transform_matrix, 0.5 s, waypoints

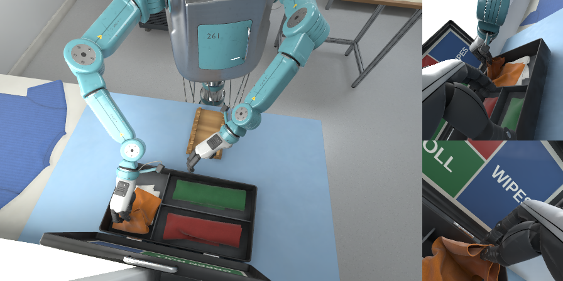R 653 -428 960, 37 -19 -91, 81 -42 41, 0, tips 14 39 125, 22 50 126, 5 51 126. L 530 -164 1004, 9 -22 -97, -38 89 -24, 70, tips 15 -5 124, 21 -89 125, 4 -89 126. Base. Camera 802 -209 1683, -45 12 -89, 20 98 3
right matrix: 0.458 0.809 0.368 0.653 0.889 -0.417 -0.189 -0.428 0.000 0.413 -0.911 0.960; gripper: 0.000; thumb: 0.014 0.039 0.125; index: 0.022 0.050 0.126; middle: 0.005 0.051 0.126
left matrix: -0.918 -0.385 0.093 0.530 -0.396 0.891 -0.224 -0.164 0.003 -0.242 -0.970 1.004; gripper: 0.070; thumb: 0.015 -0.005 0.124; index: 0.021 -0.089 0.125; middle: 0.004 -0.089 0.126
base: 0.000 0.000 0.000

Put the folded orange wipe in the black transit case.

right matrix: 0.470 0.791 0.391 0.622 0.883 -0.422 -0.208 -0.411 0.000 0.443 -0.897 0.934; thumb: 0.018 0.062 0.116; index: 0.020 0.037 0.119; middle: 0.005 0.042 0.122
left matrix: -0.918 -0.385 0.093 0.530 -0.396 0.891 -0.223 -0.164 0.003 -0.242 -0.970 1.005; gripper: 0.069
